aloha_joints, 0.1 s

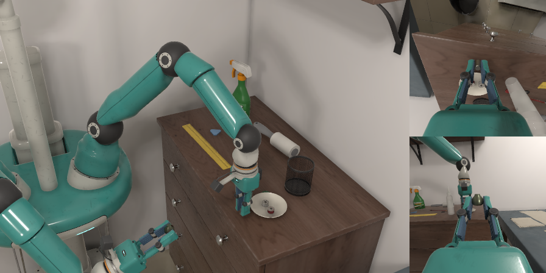R joints -19 78 82 110 88 19, 501 234 125, 0 91 42, 100 0 -1, 23. L joints 32 23 94 -21 54 76, 430 480 51, 0 0 -100, -99 -12 0, 13. Torso joints 512. Camera 1227 1 899, -76 35 -55, 42 91 0
[0.559, 0.409, 1.638, -0.367, 0.935, 1.326, 0.13, -0.337, 1.355, 1.437, 1.918, 1.534, 0.335, 0.24, 0.512]

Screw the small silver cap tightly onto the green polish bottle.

[0.549, 0.387, 1.619, -0.357, 0.979, 1.317, 0.10, -0.337, 1.355, 1.438, 1.918, 1.533, 0.335, 0.16, 0.512]
